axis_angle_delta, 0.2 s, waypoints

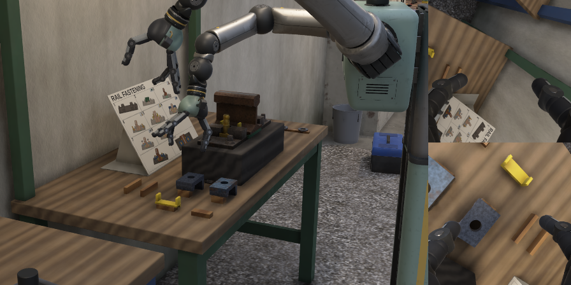R 587 4 168, 10 40 -91, 83 47 29, 88, tips 0 -54 145, 23 101 131, 0 52 147, -23 101 130. L 650 255 441, 57 2 -82, 80 20 56, 72, tips 0 46 145, 23 -102 130, 0 -44 147, -23 -102 129. Base. Camera 197 1828 752, 16 -94 -30, -99 -17 0

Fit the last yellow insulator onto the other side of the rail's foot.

right position: 0.5 1.5 -0.9; rotation: 0.48 0.28 -0.83 9.1; gripper: 8.9; thumb: 0.0 -0.1 0.0; index: 0.0 0.2 -0.2; middle: 0.0 0.0 0.0; ring: 0.0 0.2 -0.1
left position: 0.0 0.0 0.0; rotation: -0.20 0.22 -0.95 0.1; thumb: 0.0 -0.1 0.0; index: 0.0 -0.2 -0.1; middle: 0.0 0.0 0.0; ring: 0.0 0.0 0.0
base: 0.0 0.0 0.0
